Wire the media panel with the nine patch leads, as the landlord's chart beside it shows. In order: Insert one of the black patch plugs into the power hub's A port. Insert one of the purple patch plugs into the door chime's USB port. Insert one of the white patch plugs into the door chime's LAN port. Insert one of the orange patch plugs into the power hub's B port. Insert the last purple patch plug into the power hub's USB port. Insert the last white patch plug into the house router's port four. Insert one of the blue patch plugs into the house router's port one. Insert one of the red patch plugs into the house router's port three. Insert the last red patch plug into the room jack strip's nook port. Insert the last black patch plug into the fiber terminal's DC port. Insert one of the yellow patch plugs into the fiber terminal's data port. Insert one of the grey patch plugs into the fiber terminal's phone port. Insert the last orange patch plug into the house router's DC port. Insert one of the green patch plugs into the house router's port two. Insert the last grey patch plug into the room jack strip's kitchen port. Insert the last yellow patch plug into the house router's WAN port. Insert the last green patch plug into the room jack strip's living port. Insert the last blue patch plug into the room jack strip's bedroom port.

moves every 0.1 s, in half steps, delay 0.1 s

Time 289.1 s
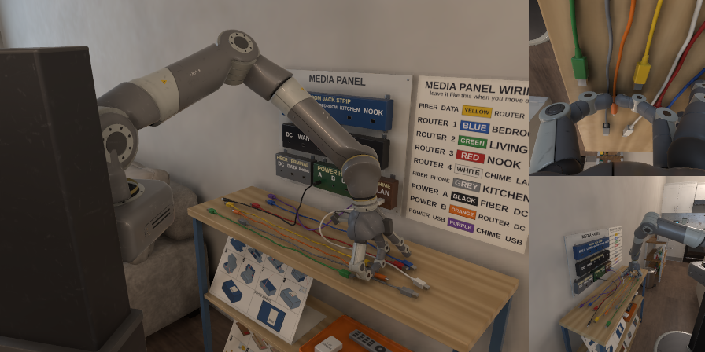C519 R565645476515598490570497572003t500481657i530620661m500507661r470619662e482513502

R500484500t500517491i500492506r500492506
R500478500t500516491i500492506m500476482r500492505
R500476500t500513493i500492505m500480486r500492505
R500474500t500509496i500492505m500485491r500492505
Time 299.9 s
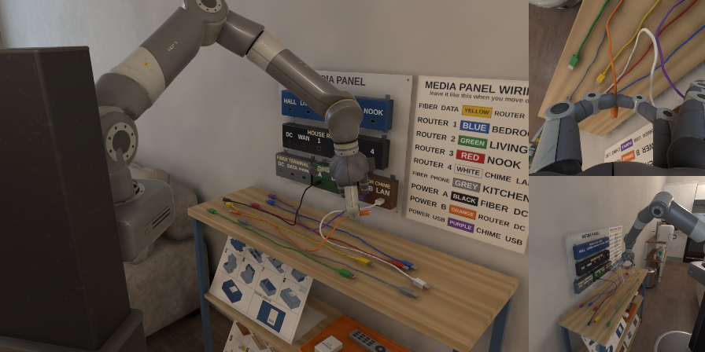C519 R557615503516599501517496598000t500486658i530621660m500508660r470626656e466490500

R469500559501466502500
R468500562501466502500
R469500559501464502500
R471500558501464502500
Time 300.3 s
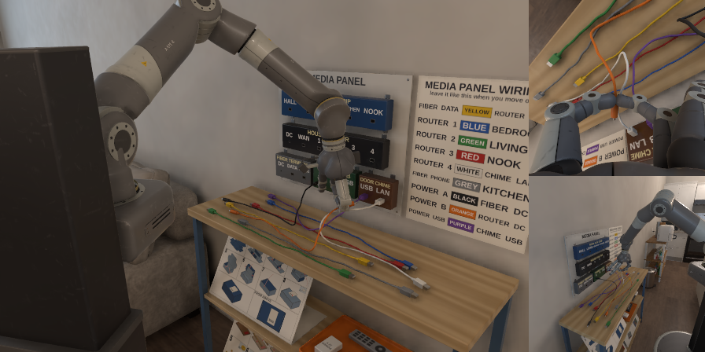C519 R550615516514599505490496599000t500486658i530621660m500508660r470626656e462489501

R472502556501464502500
R470504556501464502500e497496499
R472506554503466501500
R475506551503466501500
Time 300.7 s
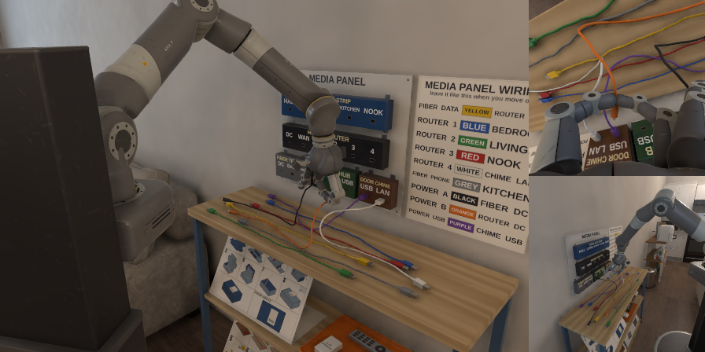C519 R543616529511599509463495593000t500487658i530621660m500508660r470626656e460488502

R475508551501464502500
R475508552501464502500
R480510553501466502500
R489512556501468502500
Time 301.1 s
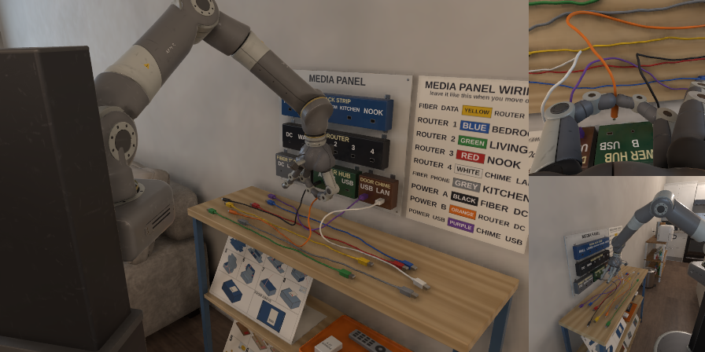C519 R537618541507599512439495579000t500487658i530621660m500508660r470626656e459489503

R510516558500476500500
R528518551500488500500
R524514534
R512506515
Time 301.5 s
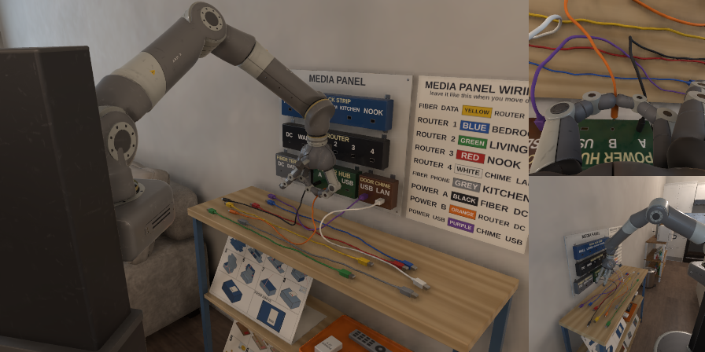C519 R540621552504599512428495569000t500487658i530621660m500508660r470626656e463497506

R503500503502500499500
R503500501
hold
hold
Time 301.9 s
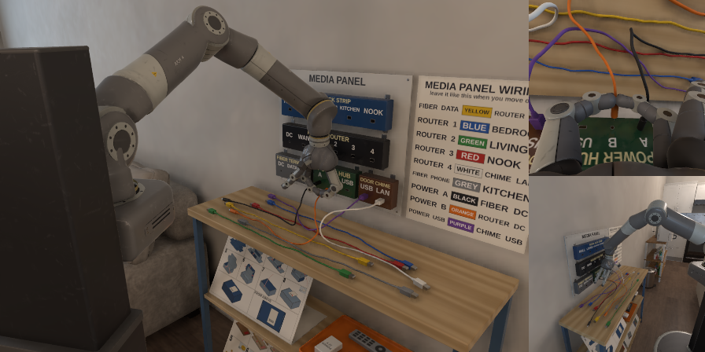C519 R541622553504599513428494569000t500487658i530621660m500508660r470626656e464499507

hold
hold
R507492506
R514488509500502500500
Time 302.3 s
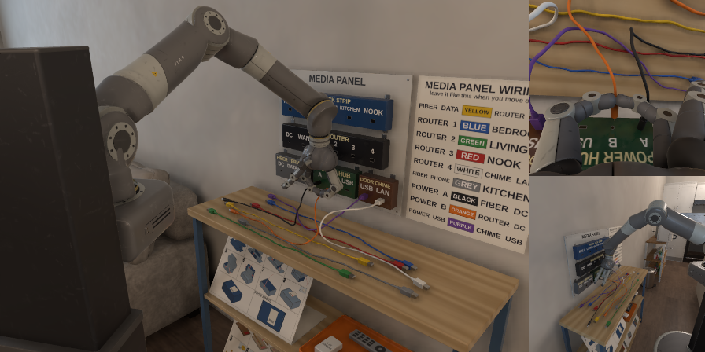C519 R541622553504599513428494569000t500487658i530621660m500508660r470626656e464499507

R514494509
R511504511
R509508512
R507508508
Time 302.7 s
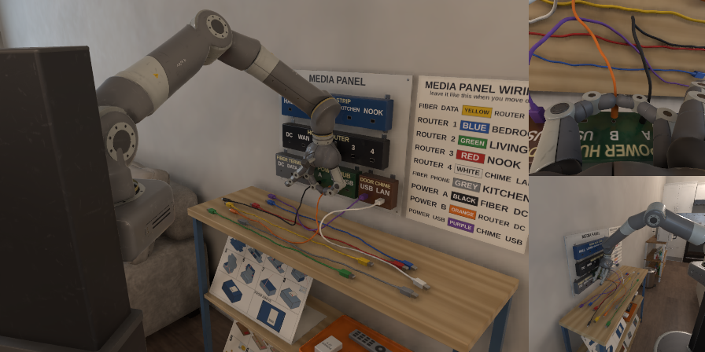C519 R544621556504599513428494570000t500487658i530621660m500508660r470626656e466502507

R506504504
hold
hold
R501492502
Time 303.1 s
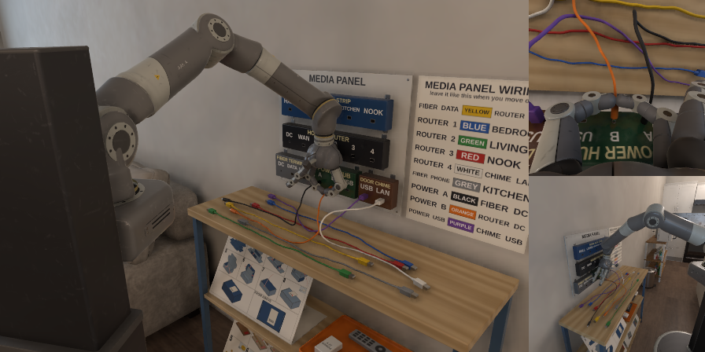C519 R545622557504599513429494570000t500487658i530621660m500508660r470626656e467503508

R500484500
R500478500
R501478502
R504484505
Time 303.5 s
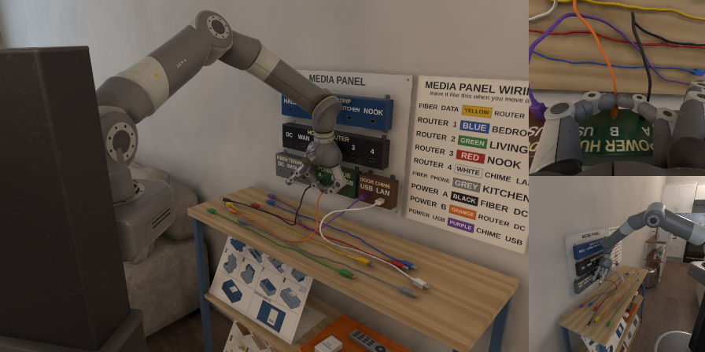C519 R545619556504599513429494570000t500486658i530621660m500508660r470626656e466502507

R507492506499502498500
R507496506
hold
hold
